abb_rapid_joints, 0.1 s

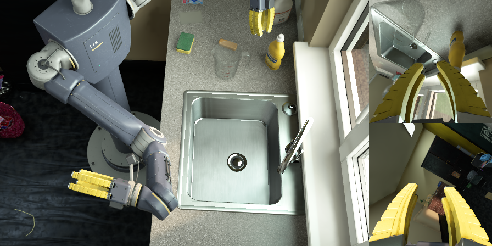R joints 71 -9 34 79 -24 124 69, 463 -456 1401, -90 -43 12, -26 29 -92, 59. L joints 141 10 132 114 51 69 54, 492 475 1138, 38 -35 -86, 21 93 -29, 29. Camera 915 -531 2457, -28 34 -90, 78 63 -1
T_ROB_R: MoveAbsJ [71.0,-9.0,34.2,78.6,-23.8,124.4,69.0], vmax, fine, tool0;
T_ROB_R: g_MoveTo 59.2;
T_ROB_L: MoveAbsJ [141.1,9.8,131.7,114.4,50.9,69.2,54.1], vmax, fine, tool0;
T_ROB_L: g_MoveTo 29.1;

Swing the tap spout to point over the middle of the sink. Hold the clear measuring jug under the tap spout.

T_ROB_R: MoveAbsJ [65.8,-5.5,29.8,74.7,-36.0,124.7,71.1], vmax, fine, tool0;
T_ROB_R: g_MoveTo 58.6;
T_ROB_L: MoveAbsJ [142.4,17.6,135.2,116.0,52.9,66.2,43.8], vmax, fine, tool0;
T_ROB_L: g_MoveTo 28.2;
